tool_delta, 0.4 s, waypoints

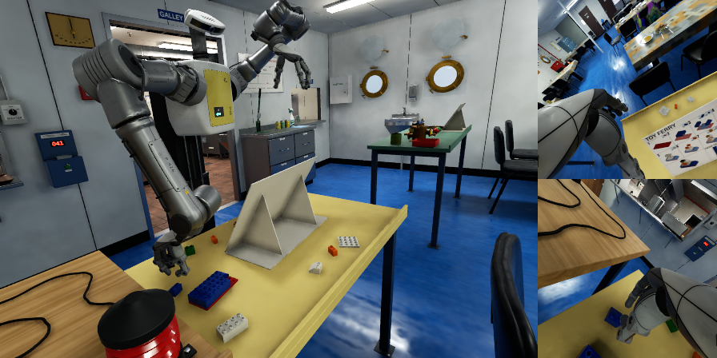R -289 418 623, -2 100 0, -95 -2 32, 6, tips 17 33 122, 19 65 124, 7 47 80, -11 44 71. L 80 -65 1039, -7 99 8, -86 -10 51, 104, tips 9 10 133, 25 -112 135, 6 -113 135, -11 -113 131. Base. Camera 477, -2 27 96, 100 8 0

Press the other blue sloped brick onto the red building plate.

R500500500500500500494t500503500i500499500m500500501r500500501 L500500500 B500500500
